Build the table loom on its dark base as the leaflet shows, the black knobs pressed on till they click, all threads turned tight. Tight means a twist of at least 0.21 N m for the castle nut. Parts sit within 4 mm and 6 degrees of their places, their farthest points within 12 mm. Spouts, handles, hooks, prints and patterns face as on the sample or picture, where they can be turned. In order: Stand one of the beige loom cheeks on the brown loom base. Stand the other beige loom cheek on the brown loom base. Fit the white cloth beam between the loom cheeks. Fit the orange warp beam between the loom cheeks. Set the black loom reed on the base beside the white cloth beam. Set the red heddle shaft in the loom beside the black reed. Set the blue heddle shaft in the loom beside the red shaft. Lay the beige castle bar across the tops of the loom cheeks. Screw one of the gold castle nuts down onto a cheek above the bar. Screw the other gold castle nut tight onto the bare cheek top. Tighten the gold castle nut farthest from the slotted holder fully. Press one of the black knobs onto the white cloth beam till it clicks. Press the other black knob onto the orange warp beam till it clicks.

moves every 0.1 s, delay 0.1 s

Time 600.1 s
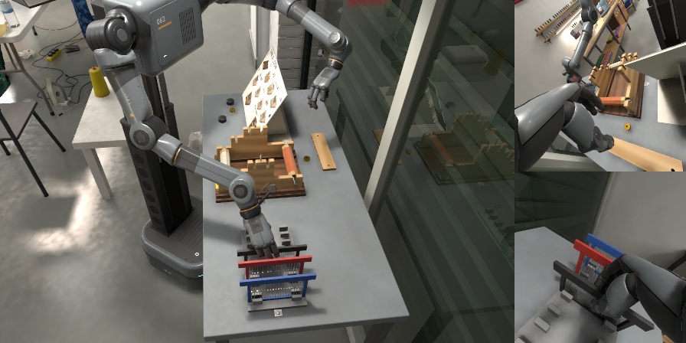C545 R513758414526597503523496403022t517528624i525567624m506566625r487540567e417692478 L565721561503599489566506575052t517488624i527419625m506419625r487460566e518645634

Rt500505500i500496500
Rt500505500i500496500m500494500
Rt500504500i500496500m500494500
Rt500504500i500496500m500494500
Rt500504500i500495500m500494500
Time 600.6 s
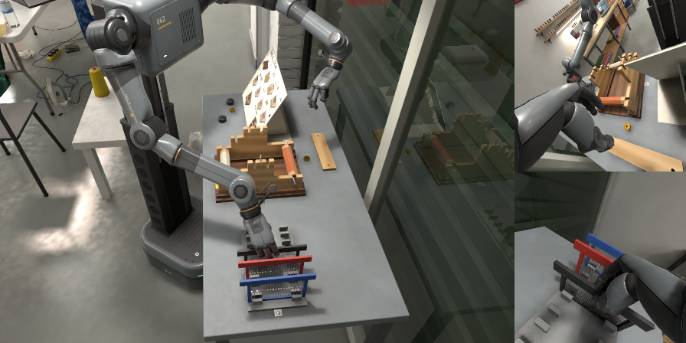C545 R513758414526597503523496403009t517534624i525561625m506558625r487540567e417692478 L565721561503599489566506575052t517488624i527419625m506419625r487460566e518645634

Rt500500499i500495500m500499499
Ri500495500
Rt501513496i500496498m500493496
Rt504534486i499487494m500483492r500500498
Rt508548471i498478488m500476486r500500497
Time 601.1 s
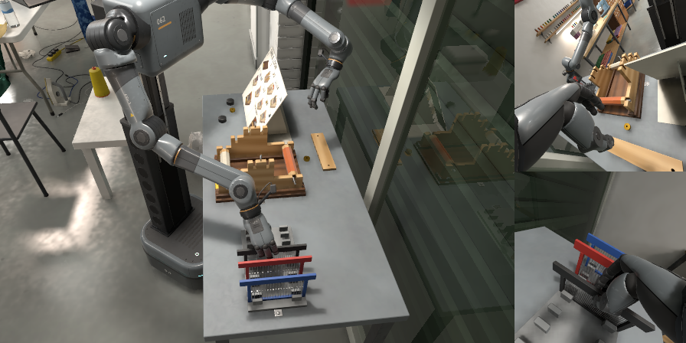C545 R513758414526597503523496403005t517534623i524556625m506554624r487540567e417692478 L565721561503599489566506575052t517488624i527419625m506419625r487460566e518645634

Rt509550466i498474486m500473482
Rr500500497
Rr500500497
Rr500500497
Rr500500497
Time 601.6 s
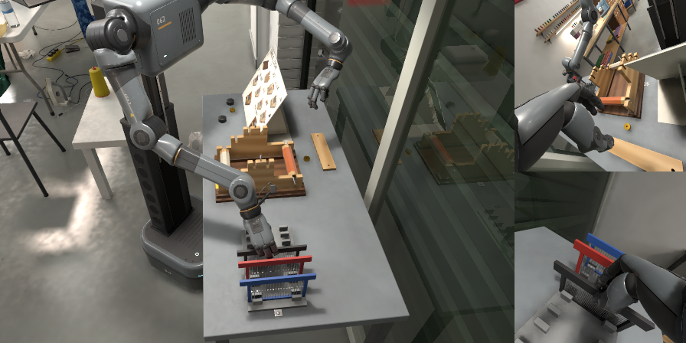C545 R513758414526597502523496403001t516538623i524557624m506554625r487540562e417692478 L565721561503599489566506575052t517488624i527419625m506419625r487460566e518645634

hold
Rt510548467i498473485m500472481r500501497
hold
R500499500
R500494500r500501499
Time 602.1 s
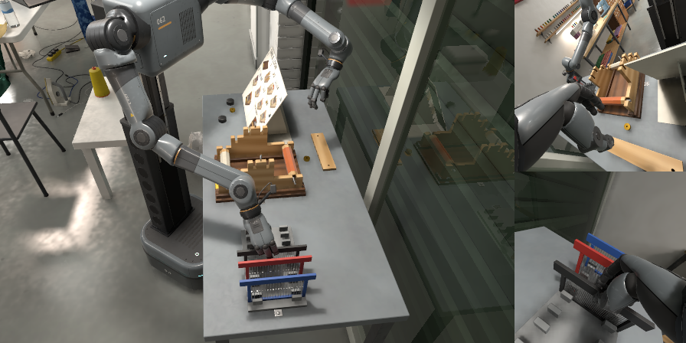C545 R513758414526597502523496403001t516538623i524557624m506554625r487541558e417692478 L565721561503599489566506575052t517488624i527419625m506419625r487460566e518645634

R500488500
R500480501
R498472504500498499500
R495467515500492500500
R491466527500486500500
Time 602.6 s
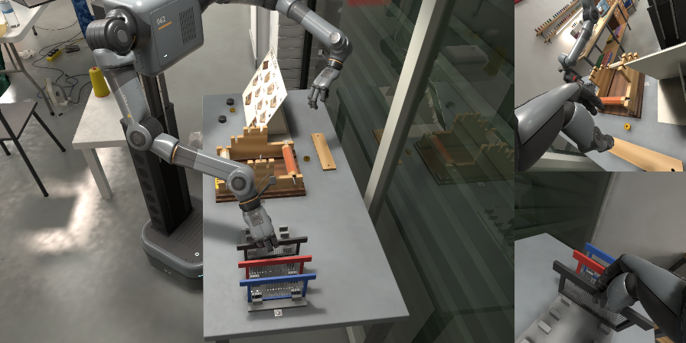C545 R513748415527596503525496403001t516538623i524557624m506554625r487542557e414693478 L565721561503599489566506575052t517488624i527419625m506419625r487460566e517645634

R489466535500483500500
R488466538500482500500e467503499
R488465539500481500500e469500496
R489466539500481501500e473498496
R489466538500481501500e478497495
